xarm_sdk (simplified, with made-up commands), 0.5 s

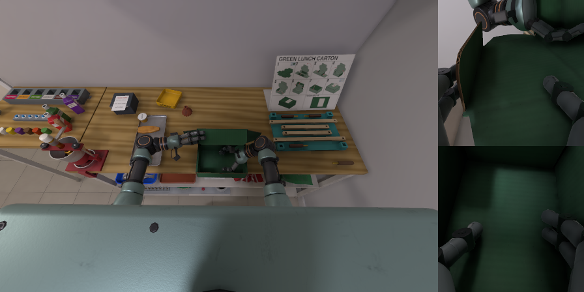R 422 -20 22, 0 72 -70, 99 9 9, 70, tips 0 -42 145, 12 43 147, -12 45 147. L 468 82 163, 20 -98 -7, 30 13 -95, 91, tips 0 48 146, 12 -60 146, -12 -60 146. Base. Head 1 62. Camera 111 1 761, 47 0 -88, 1 -100 0
right.set_servo_cartesian([422.2, -19.8, 21.5, 172.4, -45.3, 100.9])
right.set_gripper_position(469)
right.move_thumb(0.0, -42.3, 144.7)
right.move_index(11.5, 43.3, 146.6)
right.move_middle(-11.5, 45.4, 146.6)
left.set_servo_cartesian([467.8, 81.9, 163.1, -94.2, 18.5, -169.9])
left.set_gripper_position(612)
left.move_thumb(0.0, 47.8, 146.0)
left.move_index(11.5, -60.0, 146.2)
left.move_middle(-11.5, -60.3, 145.7)
base.move(0.0, 0.0, 0.0)
head.move(0.6, 61.9)

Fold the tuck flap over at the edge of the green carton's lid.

right.set_servo_cartesian([420.2, -20.0, 8.2, 172.0, -44.5, 101.1])
right.set_gripper_position(475)
right.move_thumb(0.0, -43.9, 145.6)
right.move_index(11.5, 43.0, 146.6)
right.move_middle(-11.5, 43.0, 146.7)
left.set_servo_cartesian([470.1, 86.1, 202.6, -95.7, 13.6, -168.8])
left.set_gripper_position(327)
left.move_thumb(0.0, 29.0, 143.9)
left.move_index(11.5, -39.7, 147.7)
left.move_middle(-11.5, -34.7, 146.6)
